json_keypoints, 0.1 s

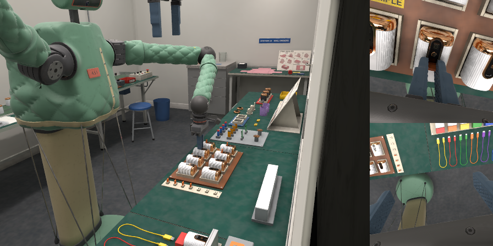R 675 -401 615, 0 0 -100, 0 -100 0, 110. L 601 112 73, 0 0 -100, -8 -100 0, 11. Camera 958 -1064 624, -33 89 -33, 94 34 -3
{"right": {"points": [675.6, -401.3, 735.5, 675.3, -336.1, 615.6, 675.4, -466.1, 615.3]}, "left": {"points": [601.0, 111.5, 192.7, 599.9, 96.5, 72.7, 602.5, 127.1, 72.8]}}

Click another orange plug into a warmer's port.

{"right": {"points": [675.7, -401.2, 735.4, 675.3, -335.9, 615.6, 675.4, -465.9, 615.2]}, "left": {"points": [601.1, 110.9, 191.7, 599.4, 89.3, 71.7, 603.1, 132.8, 71.7]}}
